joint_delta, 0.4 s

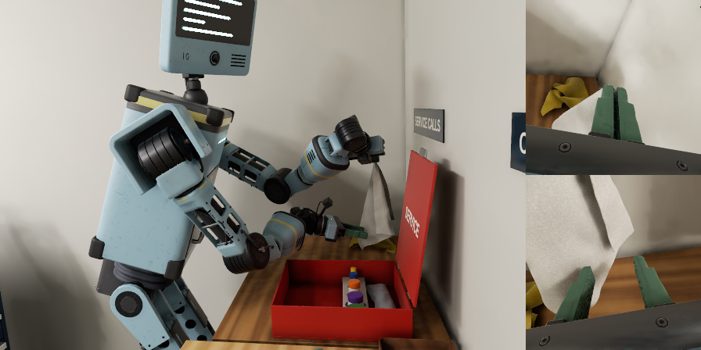R joints 47 -12 -60 73 -53 -65 78, 561 104 875, 97 -1 -24, -2 -100 -3, 45. L joints 74 -18 -31 75 -55 -114 68, 610 118 1112, 50 75 -44, 86 -49 15, 2. Torso joints 461. Base. Camera 285 -1179 1285, -2 99 -16, 100 1 -6

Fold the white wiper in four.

L500500500500500500500501 B500500500
